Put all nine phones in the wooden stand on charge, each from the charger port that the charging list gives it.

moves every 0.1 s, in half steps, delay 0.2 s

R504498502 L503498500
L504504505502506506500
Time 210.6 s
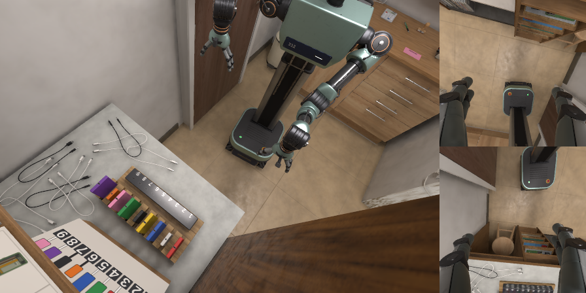C564 R517671437500600500588500453126t500425646i512574647m488574647e527572505 L588715336500600500412500547126t500575645i512426647m488426647e633682397

L507512512508518516500
L512522521513530525500
L516526526515540534500
L521528532513548541500
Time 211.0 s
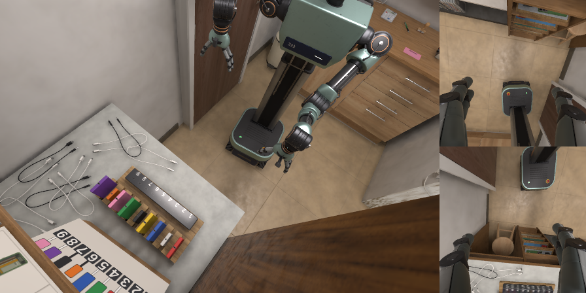C564 R517671437500600500588500453126t500425646i512574647m488574647e527572505 L589717337495600503415494553126t500575645i512426647m488426647e635684397

L524528538510552544500
L526526544509550545500
R501498502 L528524547506550545500
L535524552503550547500
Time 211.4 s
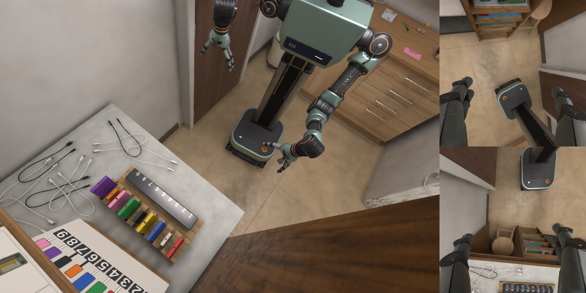C564 R517671436500600500588500453126t500425646i512574647m488574647e527572505 L592724345468593520448465578126t500575645i512426647m488426647e647694398

L538522555501548548500
L540520560502546550500
L544518565501542551500
L548518570499538555500
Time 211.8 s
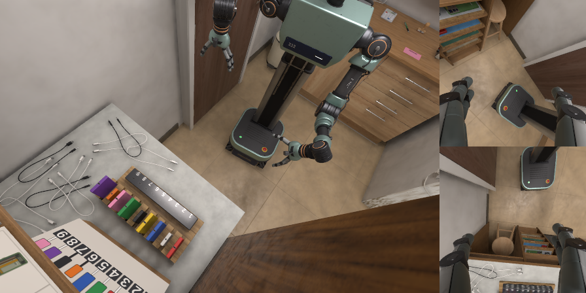C564 R517671436500600500588500453126t500425646i512574647m488574647e527572505 L599729357449577537495454588126t500575645i512426647m488426647e663703402

L551518577497536559500
L555516582499530561500
L559514584500522562500
L564514587500512565500
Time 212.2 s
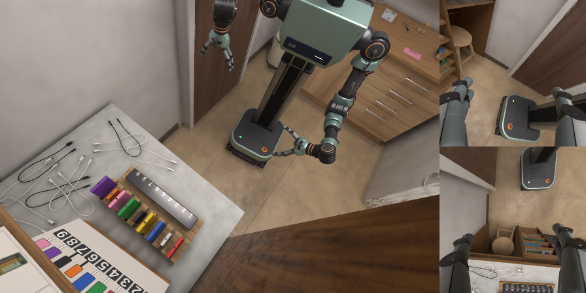C564 R517671436500600500588500453126t500425646i512574647m488574647e527572505 L609732373434553553537462585126t500575645i512426647m488426647e682709411

L563512585500502565500
L566510586500492562500
L570510587500482560500
L568508582498470551500
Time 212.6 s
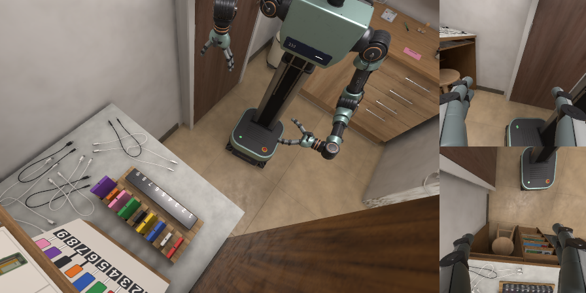C564 R517671436500600500588500453126t500425646i512574647m488574647e527572505 L620734389422523558556483581126t500575645i512426647m488426647e702711425

L568510579499462543500
L568508576501456533500
L567506574500452526500
L567504572500450516500
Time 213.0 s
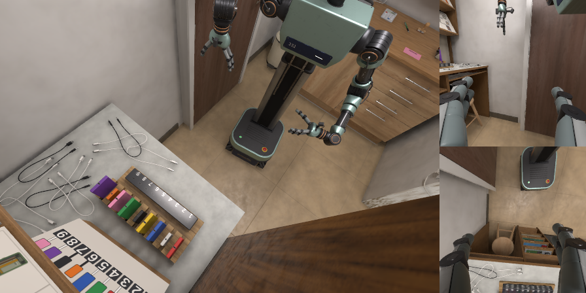C564 R517671436500600500588500453126t500425646i512574647m488574647e527572505 L637736408408488536536504593126t500575645i512426647m488426647e721705446

L565504568501450507500
L556502558501458502500
L543498545502468499500
L526498528502480499500
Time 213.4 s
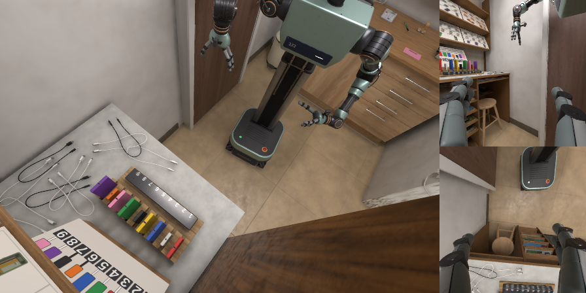C564 R517671437500600500588500453126t500425646i512574647m488574647e527572504 L651737422402479501500505600126t500575645i512426647m488426647e732691466

hold
L503500500
hold
Lt500502499i500498499m500498499
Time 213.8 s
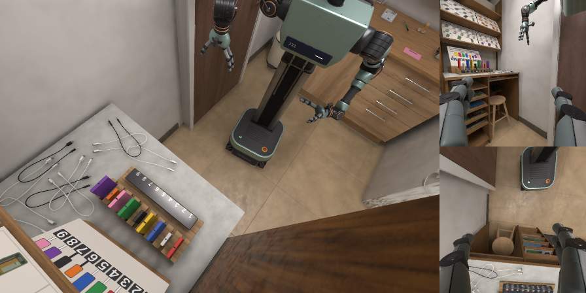C564 R517671437500600500588500453126t500425646i512574647m488574647e527572504 L656737427403480488487505599126t500575645i512426647m488426647e735684475

Lt500514492i500485493m500485493
Lt500519488i500479488m500479488
Lt500517489i500479487m500479487
Li500483487m500483487
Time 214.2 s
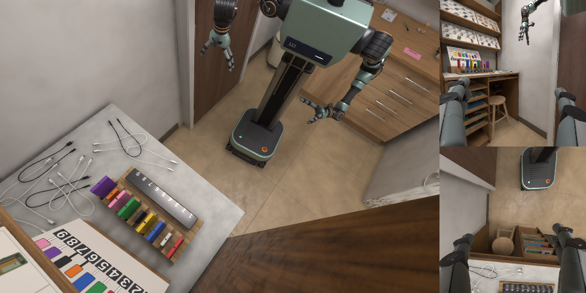C564 R517671437500600500588500453126t500425646i512574647m488574647e527572504 L656737427403480489488505599126t500583641i512417643m488417643e735684474

hold
hold
hold
hold
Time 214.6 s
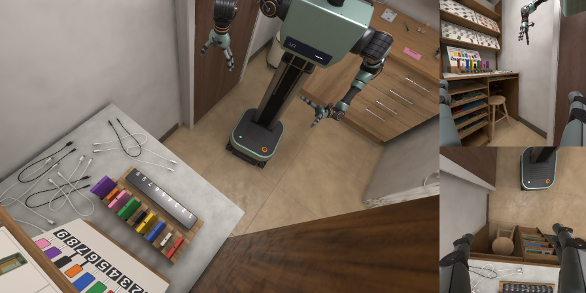C564 R517671437500600500588500453126t500425646i512574647m488574647e527572504 L656737427403480489488505599126t500596633i512398629m488398629e735684474

hold
Rt500501498i500508496m500498499
Rt500504501i500519490m500489503
Rt500525507i500521488m500477506
Rt500529508i500520487m500477505
Rt500530505i500514489m500476503
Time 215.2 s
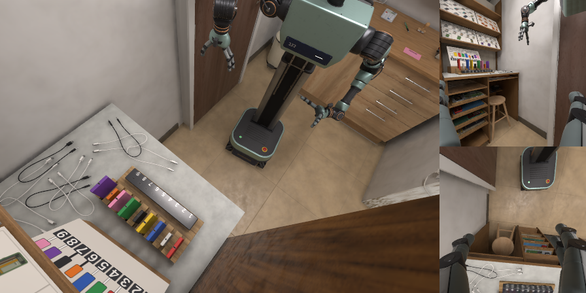C564 R517671437500600500588500453126t500427645i512581643m488570647e527572504 L656737427403480489488505599126t500596632i512397628m488397628e735684474

Rt500530502m500479501
Rt500525499m500483499
Rt500519498m500487498
Rt500512497m500491497
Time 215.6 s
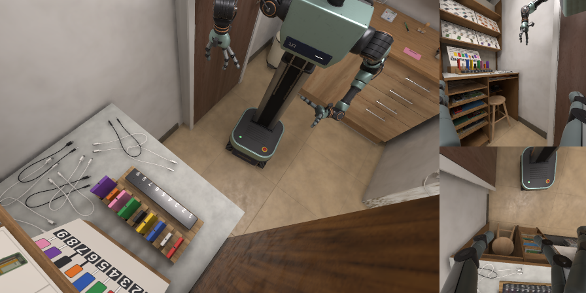C564 R517671437500600500588500453092t500462653i512602630m488541652e527572504 L656737427403480489488505599126t500596632i512397628m488397628e735684474

Rt500509497m500492497
Rt500508496m500493497
Rt500508495m500494497
Rt500506496
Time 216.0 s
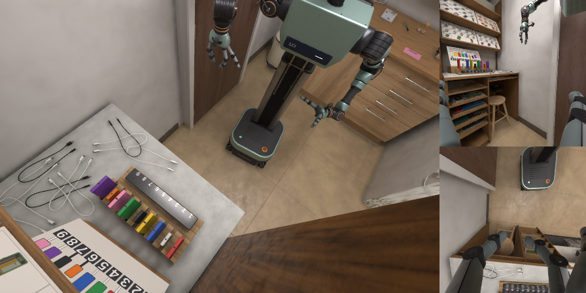C564 R517671437500600500588500453065t500482650i512603628m488527649e527572504 L656737427403480489488505599126t500596632i512397628m488397628e735684474

hold
R501498502
hold
R501498502
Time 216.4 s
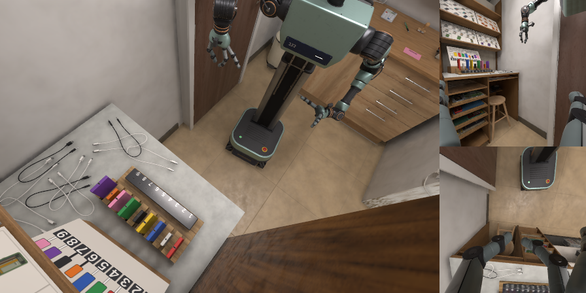C564 R517671437500600500588500453054t500491645i512603628m488521647e527572504 L656737427403480489488505599126t500596632i512397628m488397628e735684474

hold
R501498502
hold
B502500500
B508500498
B517500496
B527500494
B536500493
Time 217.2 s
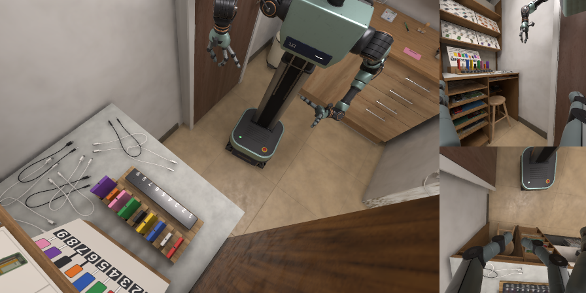C564 R517670437500600500588500453054t500491645i512603628m488521647e526572504 L655737426403480489488505599126t500596632i512397628m488397628e734684473

B544499491
B550499489
B556499488
B560499487
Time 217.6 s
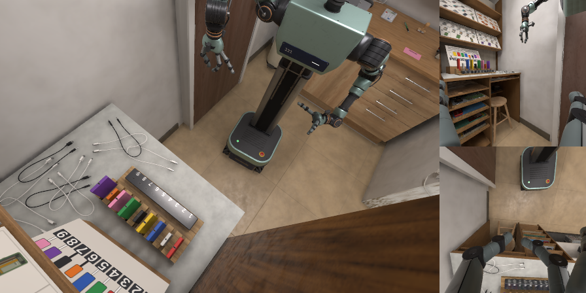C564 R510670428500600500587500451054t500491645i512603628m488521647e520572493 L649737415403480491489505599126t500596632i512397628m488397628e727684458

B565499486
B567499486
B569499485
B569499485
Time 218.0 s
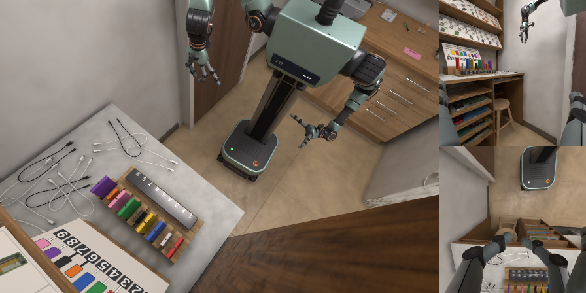C564 R494670408500600500585500447054t500491645i512603628m488521647e507572475 L631737389402480495494505600126t500596632i512397628m488397628e713684432

B568499485
B566499486
B562499487
B557499488
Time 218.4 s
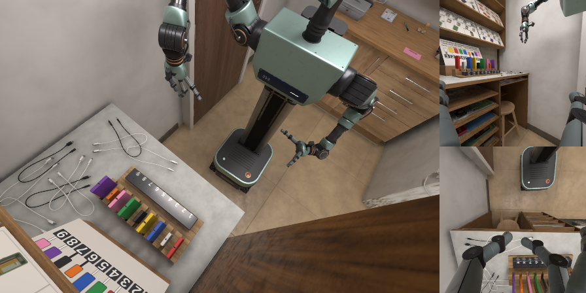C564 R475671388500600500582500443054t500491645i512603628m488521647e492572455 L612737363402480499498505600126t500596632i512397628m488397628e695684402

B551499489
B546499490
B538500492
B530500494
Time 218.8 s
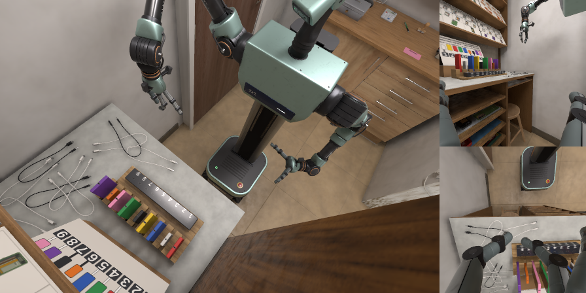C564 R461671374500600500581500441054t500491645i512603628m488521647e479572439 L596737344402480503502505600126t500596632i512397628m488397628e680684378

B520500495
B511500497
hold
hold
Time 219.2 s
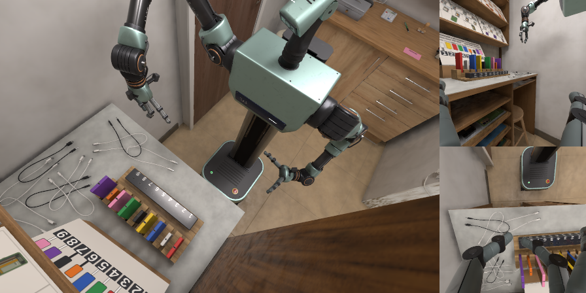C564 R450671364500600500579500439054t500491645i512603628m488521647e471572430 L585737331402480505504504600126t500596632i512397628m488397628e671684365

hold
hold
hold
hold
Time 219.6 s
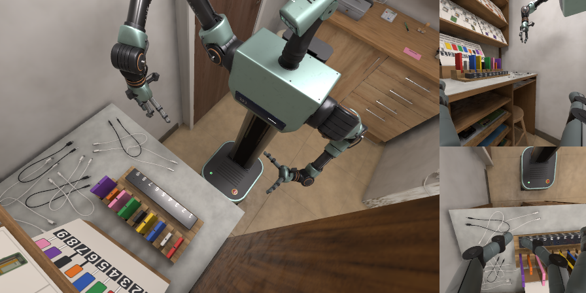C564 R451670364500600500579500439054t500491645i512603628m488521647e471572430 L585737331402480505504505600126t500596632i512397628m488397628e671684365

hold
hold
hold
R502500499
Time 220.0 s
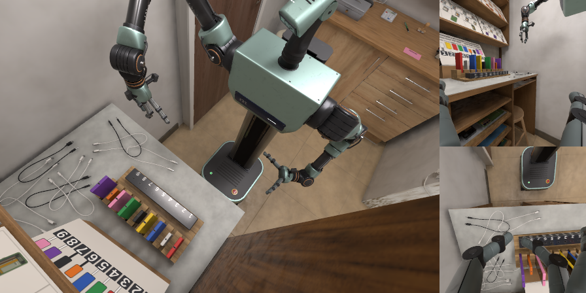C564 R450671364500600500579500439054t500491645i512603628m488521647e471572429 L585737331402480505504505600126t500596632i512397628m488397628e671684365

R502504493496498498500
R503508485489496496500
R504514476484494493500
R506518469478494489500
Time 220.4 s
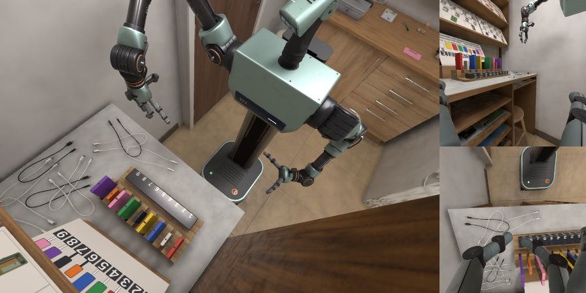C564 R450671364500600499579499439054t500491645i512603628m488521647e471572429 L585737331402480505504505600126t500596632i512397628m488397628e671684365

R505522462473494489500
R506522454468492490500
R505522446463492489500
R504520445460494489500
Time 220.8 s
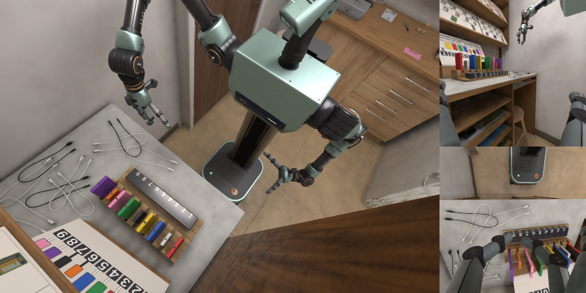C564 R451675356508598483581484444054t500491645i512603628m488521646e465578433 L585737331402480505504505600126t500596632i512397628m488397628e671684365

R502516443455498490500
R497512443451502491500
R493510441450504493500
R485506447451508494500
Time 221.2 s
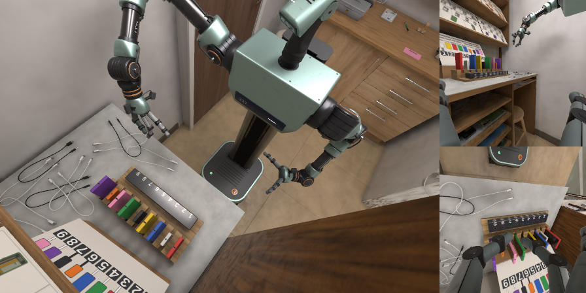C564 R452680343516588456581463456054t500491645i512603628m488521646e457590438 L585737331402480505504505600126t500596632i512397628m488397628e671684365

R479502453451514497500
R471502462453518500500
R463502471454522501500
R456506482459526503500
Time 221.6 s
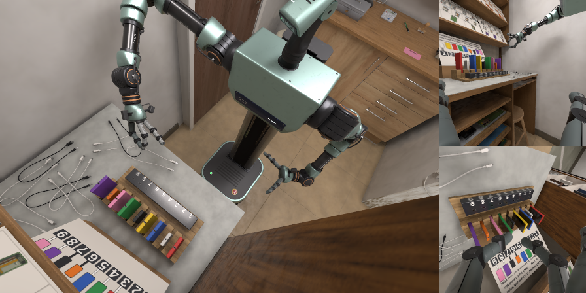C564 R448681331516565425577445469054t500491645i512603628m488521646e450609446 L585737331402480505504505600126t500596632i512397628m488397628e671684365

R454508491464530504500
R453510500468532503500
R451514510473532505500e517582527
R453516518478532505500e520578525
